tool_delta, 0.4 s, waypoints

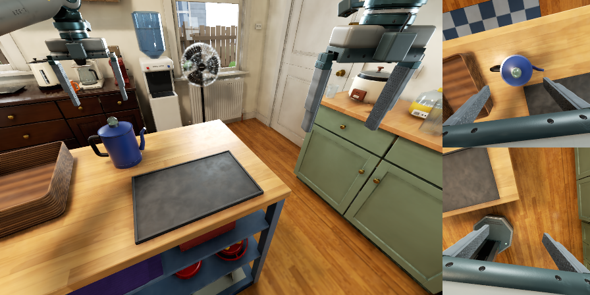R 245 166 319, 0 100 0, 100 0 5, 128. L -390 195 550, 0 100 0, 94 0 35, 128. Base. Camera 466, 0 58 82, 100 0 0

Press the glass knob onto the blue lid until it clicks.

R499499500500500500500 L465488468500500500501 B500500500
